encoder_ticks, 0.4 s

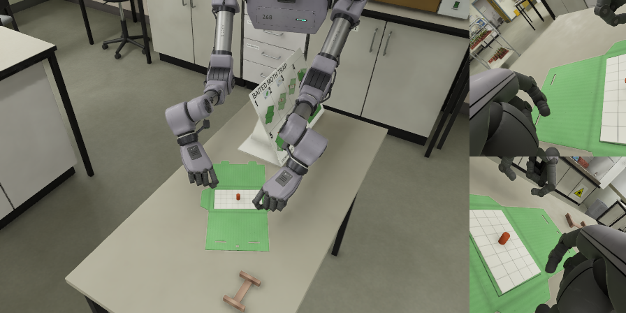R joints 31 -4 79 24 -76 -40, 640 -159 53, 9 6 -99, 74 67 11, 22, tips 15 21 108, 23 73 110, 5 44 74, -11 40 66, -27 38 60. L joints 43 -15 57 12 -63 -36, 694 54 55, 9 -6 -99, -76 64 -11, 22, tips 15 -21 108, 23 -73 110, 5 -43 74, -11 -40 66, -27 -37 59. Torso joints 478. Base. Camera 1448 100 921, -73 -15 -67, -21 98 1
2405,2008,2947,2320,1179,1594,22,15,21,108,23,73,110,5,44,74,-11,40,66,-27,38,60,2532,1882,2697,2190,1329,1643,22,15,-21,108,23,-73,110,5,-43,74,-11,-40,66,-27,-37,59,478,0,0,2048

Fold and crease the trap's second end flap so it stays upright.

2554,2042,2657,2429,1205,1400,18,15,24,108,23,69,110,5,43,75,-11,40,67,-27,38,60,2478,1908,2815,2293,1147,1467,7,16,-28,106,22,-62,108,5,-44,73,-11,-40,65,-27,-38,58,478,0,0,2048
